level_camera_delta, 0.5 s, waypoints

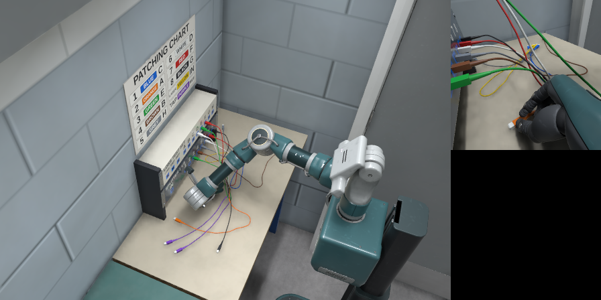R -21 1326 1101, -23 71 66, 89 -11 44, 0, tips 15 38 125, 16 56 126, 6 43 74, -10 41 66, -21 39 60. Base. Camera 1345, 3 72 69, 100 -4 0

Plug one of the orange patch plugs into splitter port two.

R479502457498478499500t500501500i500499499m500500500r500500500l500500500 B500500500
